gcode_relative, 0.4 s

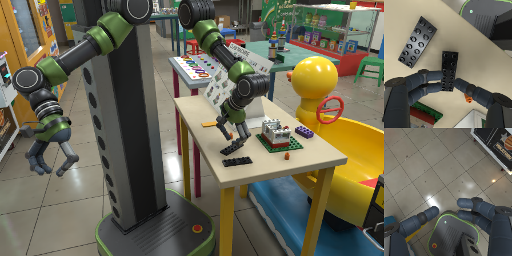R 189 -381 120, 24 -34 -91, -86 -51 -4, 30, tips 0 -24 130, 12 23 131, -12 23 131. L 304 177 31, 0 0 -100, -100 -1 0, 18, tips 0 18 129, 12 -17 130, -12 -17 130. Base. Camera 861 -494 542, -67 58 -46, 67 74 -3

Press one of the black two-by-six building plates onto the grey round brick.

T1 G91 G1 X0.0 Y0.0 Z0.0 A0.0 B0.0 C0.0 S30.1
T2 G91 G1 X-0.2 Y1.1 Z-3.9 A0.0 B0.0 C0.0 S17.9
